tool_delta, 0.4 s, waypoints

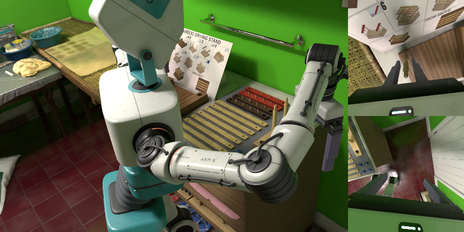R 284 604 670, 0 100 0, 24 0 -97, 128. L -155 810 1663, 0 100 0, 42 0 -91, 40. Base. Camera 923, -7 56 83, 99 13 0

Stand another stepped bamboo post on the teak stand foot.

R500500500 L504500470500500500500 B500500500
